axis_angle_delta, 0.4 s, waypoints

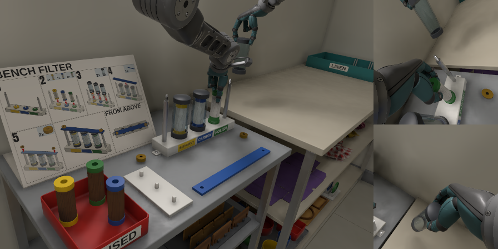R 320 -352 315, 0 -1 -100, 100 0 0, 50, tips 15 13 124, 23 77 125, 7 79 126, -10 43 56. L 259 -152 136, 0 -1 -100, -70 71 -1, 29, tips 16 -25 124, 24 -69 125, 6 -69 125, -10 -43 56. Base. Camera -324 630 487, 61 -66 -44, -70 -71 9

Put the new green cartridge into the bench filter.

right position: 0.0 0.0 0.0; gripper: 3.5; thumb: 0.2 2.4 -0.4; index: -0.1 -1.0 -0.1; middle: 0.0 -1.3 -0.3; ring: 0.0 -0.1 0.0
left position: 0.0 -0.1 1.0; rotation: 0.83 0.54 0.15 0.2; gripper: 4.4; thumb: 0.0 0.8 0.0; index: 0.0 -0.8 0.0; middle: 0.0 -0.8 0.0; ring: 0.0 0.1 0.4
base: 0.0 0.0 0.0
